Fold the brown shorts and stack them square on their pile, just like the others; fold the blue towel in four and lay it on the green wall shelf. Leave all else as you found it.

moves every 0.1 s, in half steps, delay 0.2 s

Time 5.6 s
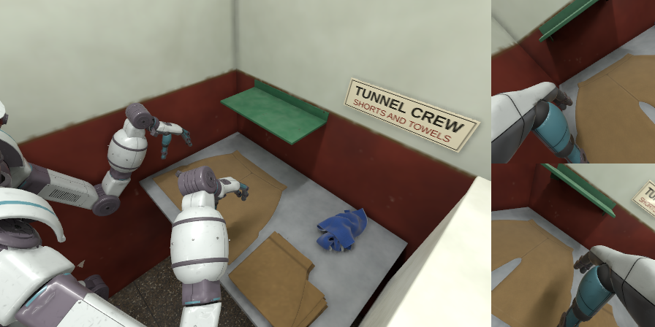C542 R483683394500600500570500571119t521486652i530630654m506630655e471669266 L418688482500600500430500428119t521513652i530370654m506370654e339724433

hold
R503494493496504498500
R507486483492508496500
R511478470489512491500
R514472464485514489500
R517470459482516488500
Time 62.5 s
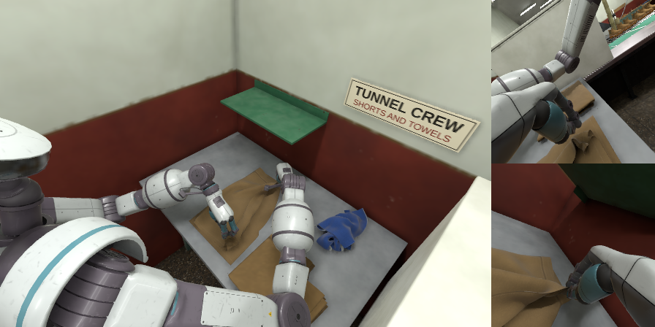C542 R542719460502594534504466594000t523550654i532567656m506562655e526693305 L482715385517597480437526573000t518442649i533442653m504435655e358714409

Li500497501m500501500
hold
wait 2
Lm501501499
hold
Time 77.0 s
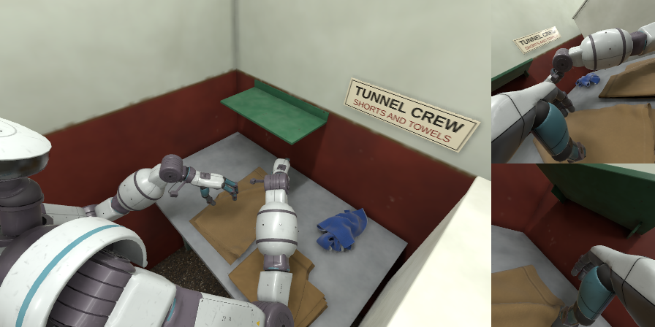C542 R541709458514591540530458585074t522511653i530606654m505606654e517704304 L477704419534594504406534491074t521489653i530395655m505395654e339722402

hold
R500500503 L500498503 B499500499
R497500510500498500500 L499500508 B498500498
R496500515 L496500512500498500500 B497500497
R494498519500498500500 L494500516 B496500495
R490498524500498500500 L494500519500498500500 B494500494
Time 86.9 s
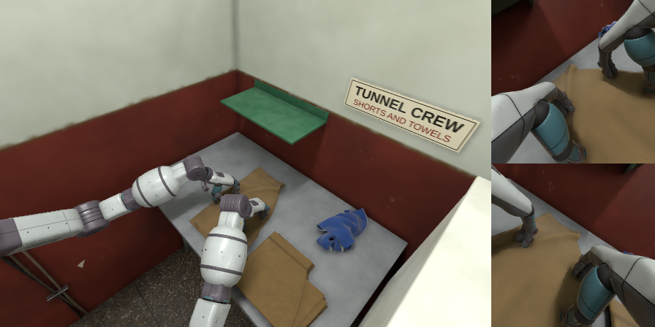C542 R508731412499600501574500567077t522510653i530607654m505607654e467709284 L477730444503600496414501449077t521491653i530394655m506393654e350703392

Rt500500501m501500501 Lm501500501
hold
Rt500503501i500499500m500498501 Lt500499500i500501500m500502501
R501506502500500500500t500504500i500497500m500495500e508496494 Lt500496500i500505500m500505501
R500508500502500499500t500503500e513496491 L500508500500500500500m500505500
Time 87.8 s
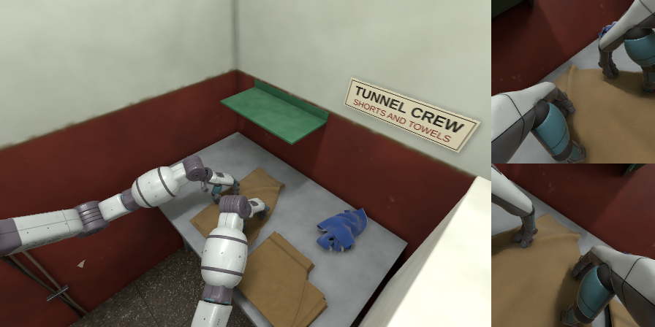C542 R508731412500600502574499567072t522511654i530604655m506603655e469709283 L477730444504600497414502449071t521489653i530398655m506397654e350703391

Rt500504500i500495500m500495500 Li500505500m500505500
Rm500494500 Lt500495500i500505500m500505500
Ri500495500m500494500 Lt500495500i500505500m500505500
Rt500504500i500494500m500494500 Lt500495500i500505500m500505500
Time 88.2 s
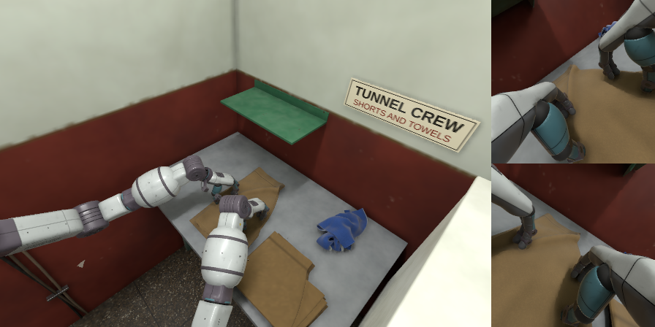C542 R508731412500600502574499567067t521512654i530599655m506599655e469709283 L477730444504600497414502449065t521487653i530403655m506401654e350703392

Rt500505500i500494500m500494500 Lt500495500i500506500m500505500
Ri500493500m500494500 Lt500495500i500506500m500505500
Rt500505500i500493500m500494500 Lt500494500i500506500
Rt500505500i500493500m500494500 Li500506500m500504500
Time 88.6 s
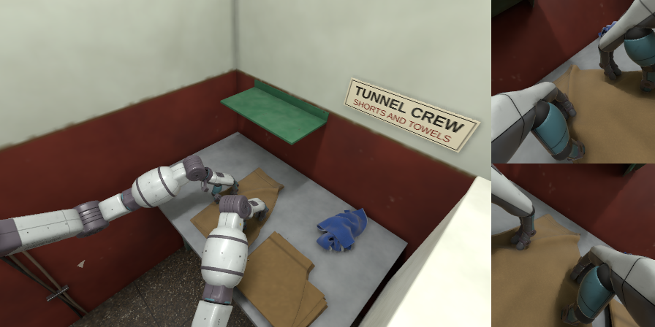C542 R508731412500600502574499567059t521513654i530594655m506593655e469709283 L477730444504600497414501449057t521485653i530408655m506405654e350703392

Rt500506500i500493500m500494500 Lt500494500i500506500m500504501
Rt500506499i500492499m500494499 Lt500494500i500507500m500504501
Rt500506499i500492499m500494499 Lt500494499i500507499m500505500
Rt500507500i500492500m500494500 Lt500494500i500507500m500506500
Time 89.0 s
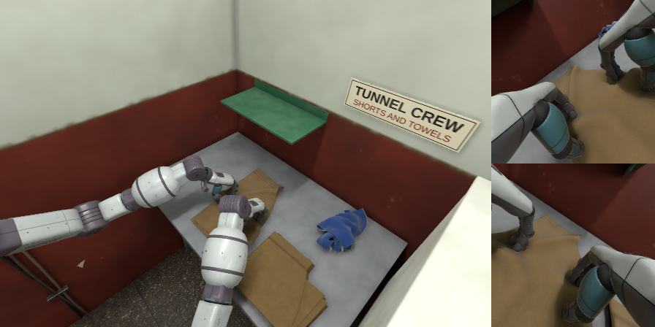C542 R508731412499600502574499567050t521516654i530586655m506586655e469709283 L477730444503600497414501449049t521481653i530414655m506409654e350703392

Rt500506500i500494500 Lt500494500i500507500m500506500
Rt500507500i500494499m500496500 Lt500494500i500506500m500505500
Rt500507500i500492499m500495500 Lt500494500i500508499m500505500
Rt500507500m500495500 Lt500493500i500508499m499505500
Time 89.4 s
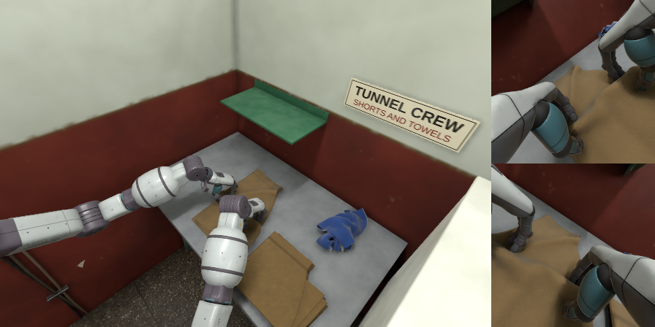C542 R508731412499600503574499567037t521521653i530578655m506580655e469709283 L477730444504600497414502449038t521476653i530422655m506414655e350703392

Rt500507500m500495500 Lt500493500m499505500
Rt500508500i500495500m500495500 Lt500493500i500506500m500505500
Rt500508500i500495500m500495500 Lt500492500i500506500m500505500
Rt500508500i500495500m500495500 Lt500492500i500506500m500505500
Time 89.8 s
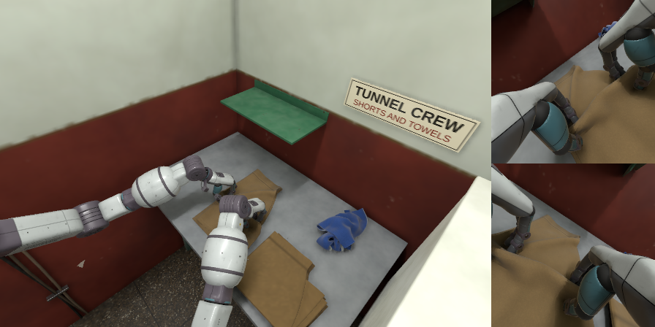C542 R508731412499600502574499567026t521526654i530572655m506574654e469709283 L477730444504600497414501449026t521471654i530429655m506420655e350703392

Rt500509500i500494500m500495500 Lt500491499i500508499m500505500
Rt500509500i500494500m500495500 Lt500495499m500506500
Rt500505499i500493499m500495500 Lm500506500
Rm500494500 Li500503499m500506499
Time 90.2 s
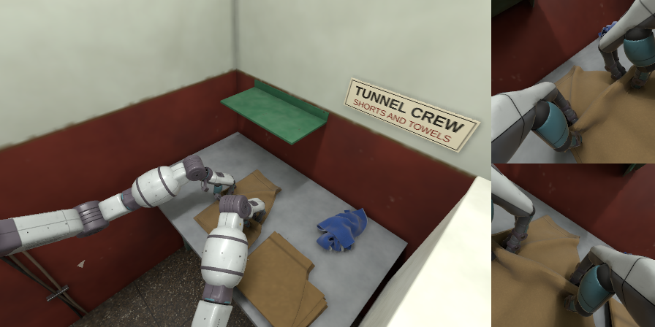C542 R508731412499600502574499567015t522533654i530567655m506569655e469709283 L477730444503600497414501449016t521466654i530434656m506425655e350703392

Rm500494500 Lm500506499
Rt501516497i499492497m500497498 L500510500m500506499
Rt502526493i498486494m500495496 Lm500505500
Rt503534490i498481492m501493495 Lm500505500
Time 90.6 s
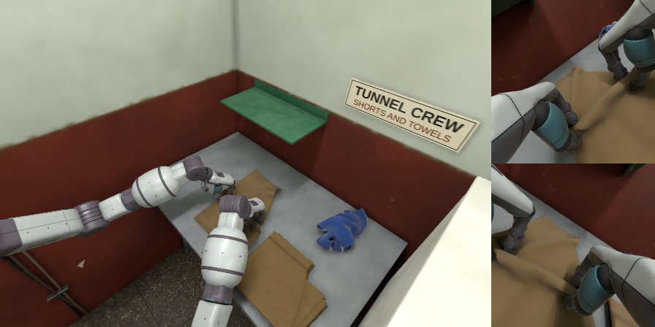C542 R508731412499600503574499567010t522533654i531563655m506564656e469709283 L477730444504600497414501449011t521466654i530438655m506431654e350703392

Lm500506500
Lt501489498i500505498m500503498
Rt503530490m500492496 Lt502479495i499511496m501505497
Lt503470491i499516493m501508495
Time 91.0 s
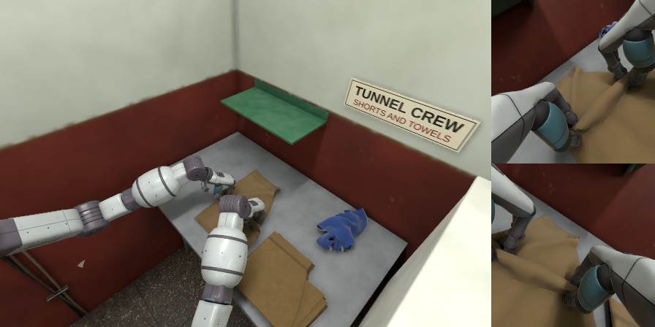C542 R508731412499600503574499567003t521539654i530562655m506564654e469709283 L478730444504600497414501449009t521466654i530439654m505434656e350703392

Rm500491496 Lt503469490i498517492
Li498517492
Lm501508496
hold
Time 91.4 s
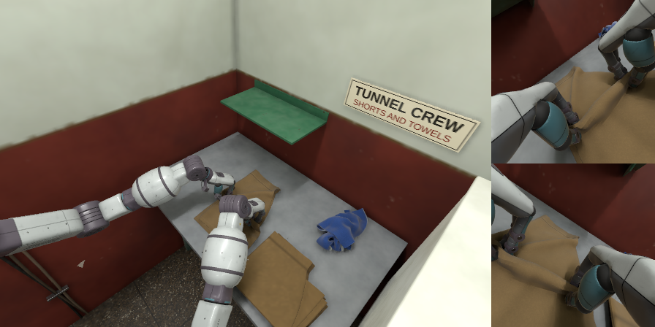C542 R508731412499600503574499567003t521539654i531562655m506564654e469709283 L477730444504600497414501449004t523462654i534440654m506436654e350703392

Lm501508496
hold
hold
R502494499499500498500e515492494 L498496501499500498500
R502480499500500497500e520488493 L498482501500502497500
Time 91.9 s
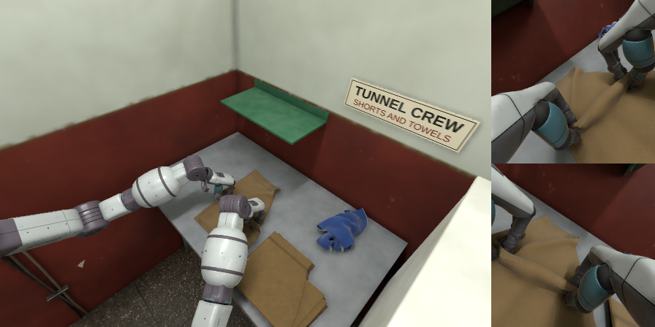C542 R508731412499600503574499567003t521539654i531562655m506564655e469709283 L478730444504600497414501449003t520461653i526438654m506437654e350703392

R502464499502502496500e515488497 L500466503502502496500
R500456497503502498500 L498456501502502496500
R500448497503500498500 L497448500501502494500
R502448499502500496500 L497448500501502494500
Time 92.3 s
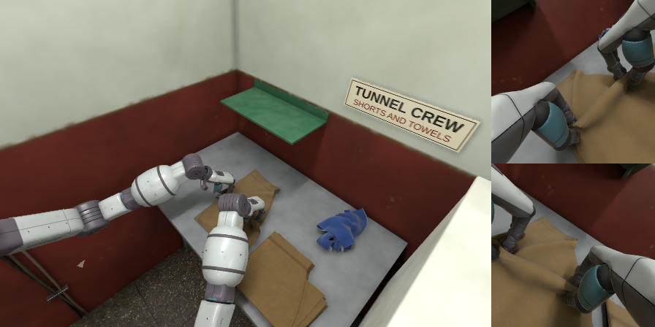C542 R508727412501600503574497567003t521539654i531562655m506564655e472707282 L478727444505600497413503450003t520461653i526438654m506437654e349703392

R502444499504502495500 L498446501504502495500
R502444499504502495500 L500444503504502495500
R500442497504502495500 L500440500501502494500
R502438496504502495500 L502438499501502494500
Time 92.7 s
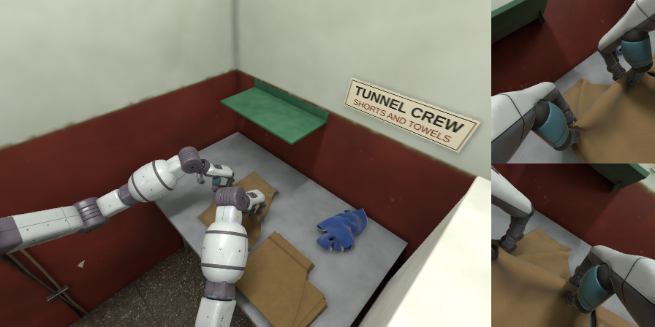C542 R508716412504600506575493566003t521539654i531562655m506564655e473705283 L478716444509600498413507451003t520461653i526438654m506437654e349701394

R502436496504502495500 L502438499503502493500
R503436498504502495500e517480507 L502436499503502493500
R503438498504502495500e517478507 L500436497503502493500
R504438495504502495500 L500436497503504493500
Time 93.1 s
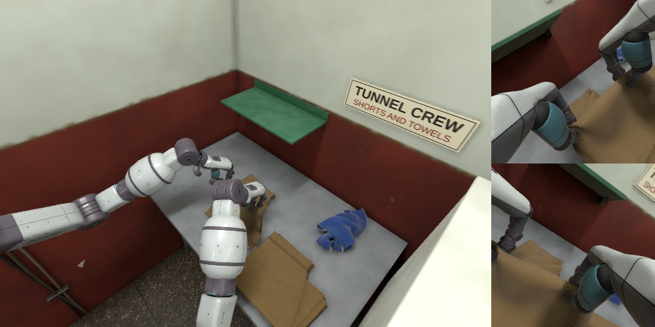C542 R508703411508599509575488565003t521539654i531562655m506564655e475702285 L478703444514599500413512453003t520461653i526438654m506437654e349698396

R504438495505500494500t503530490 L503438498503504493500
R504440495505500494500 L503440498503502493500
R505440497504502495500 L505440497503502493500
R505440497504502495500 L505440497503502493500
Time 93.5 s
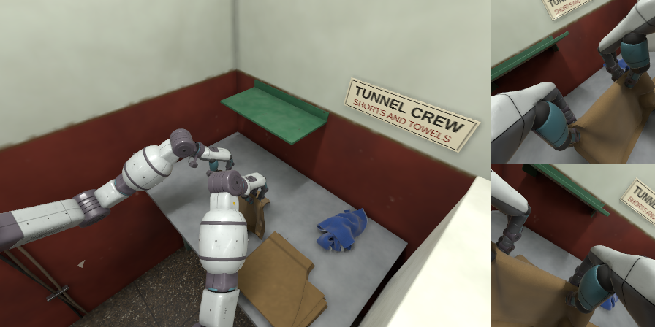C542 R509690411512599512575483563003t521539654i531562655m506564655e478698287 L479690443518598502412517455003t520461653i526438654m506437654e350695399

R504444495504502495500 L502444496501502494500
R505448494504502495500 L504448495501502494500
R507448495504502495500e516478506 L504448495503502493500
R507452495504502495500 L505452497503502493500
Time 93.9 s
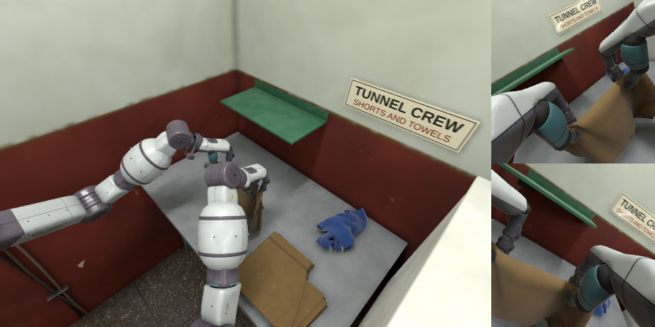C542 R510678410516598515575478562003t521539654i531562655m506564655e480695289 L480678442523597503413522456003t520461653i526438654m506437654e352691401

R507456495504502495500 L505456497501502494500
R504458495504502495500 L505458497501502494500
R504462495m501490495 L503460498503502493500
R504466495502500496500 L502466496
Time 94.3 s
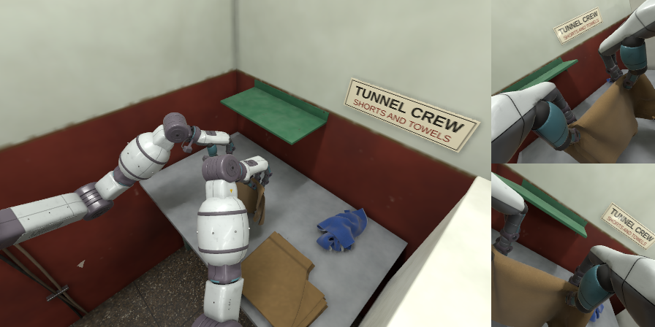C542 R512669410519597517576474560003t521539654i531562655m506564655e483691290 L481669442527596504413526458003t520461653i526437655m506437654e354689402

R505470497502500496500 L502470496502502496500
R505474497503500498500 L505474497
R503484498 L503484498500502497500
L500494500
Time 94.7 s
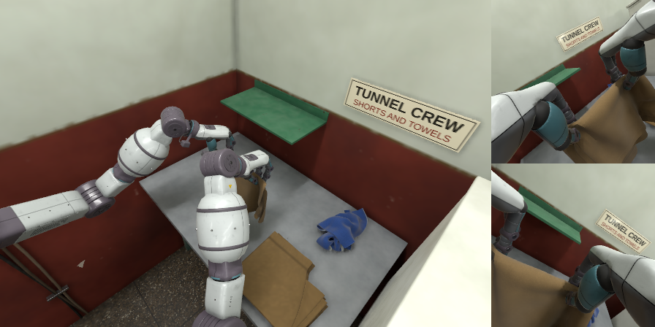C542 R513661409522595519575470559003t521539654i531562655m506564655e484688291 L482661441530595505414530459003t520460653i526437655m506437654e356686403

hold
hold
hold
hold
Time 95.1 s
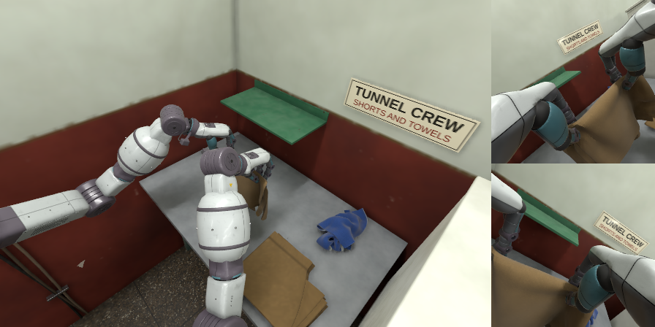C542 R513659409523595520575470559003t521539654i531562655m506564655e485687292 L482659441532595505414531460003t520460653i526437655m506437654e356686403

hold
hold
hold
hold
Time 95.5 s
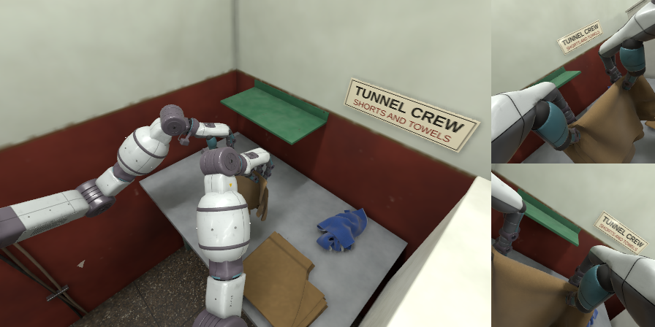C542 R513659409523595520575470559003t521539654i531562655m506564655e484687292 L482659441532595505414531460003t520460653i526437655m506437654e356686403

hold
hold
hold
hold
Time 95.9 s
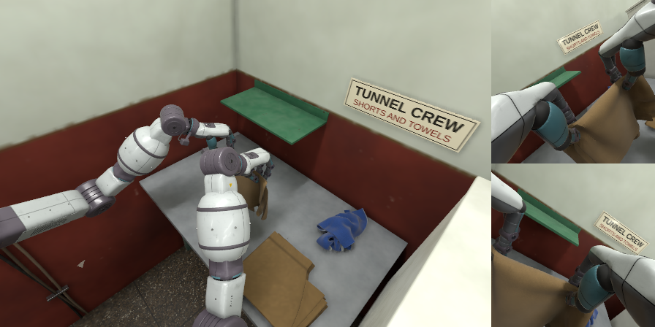C542 R513659409523595520575470559003t521539654i531562655m506564655e484687292 L482659441532595505414531460003t520460653i526437655m506437654e356686403

hold
hold
hold
hold
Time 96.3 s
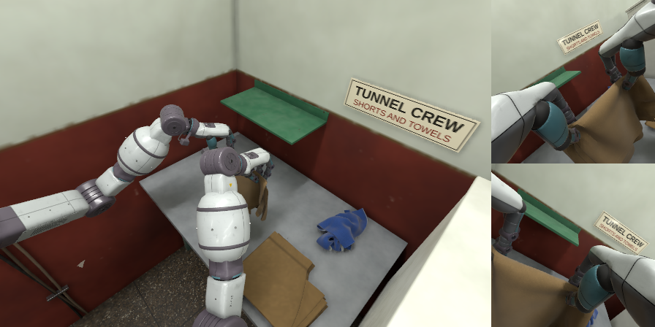C542 R513659409523595520575470559003t521539654i531562655m506564655e484687292 L482659441532595505414531460003t520460653i526437655m506437654e356686403

hold
hold
hold
hold
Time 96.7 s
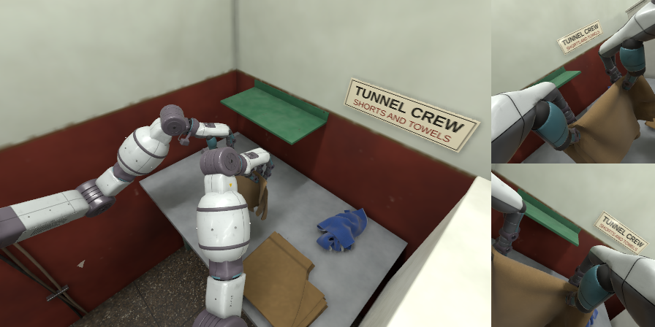C542 R513659409523595520575470559003t521539654i531562655m506564655e484687292 L482659441532595505414531460003t520460653i526437655m506437654e356686403

hold
hold
hold
hold
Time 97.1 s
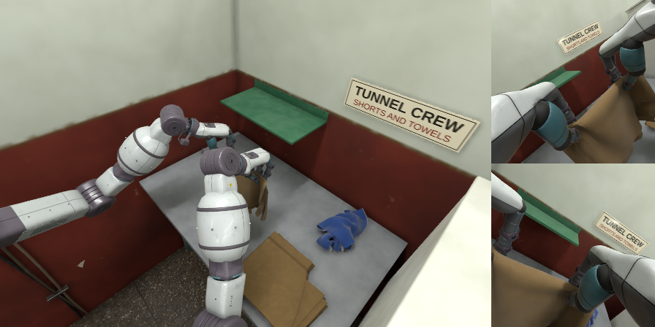C542 R513659409523595520575470559003t521539654i531562655m506564655e484687292 L482659441532595505414531460003t520460653i526437655m506437654e356686403

hold
hold
hold
hold
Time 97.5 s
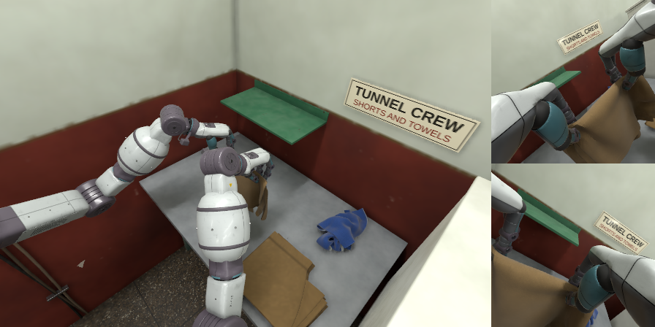C542 R513659409523595520575470559003t521539654i531562655m506564655e484687292 L482659441532595505414531460003t520460653i526437655m506437654e356686403

hold
hold
hold
hold
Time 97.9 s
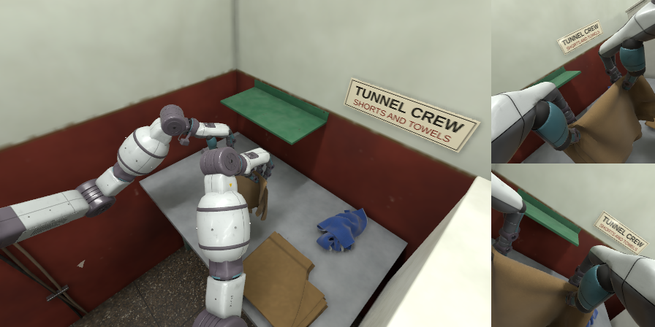C542 R513659409523595520575470559003t521539654i531562655m506564655e484687292 L482659441532595505414531460003t520460653i526437655m506437654e356686403

hold
hold
hold
hold
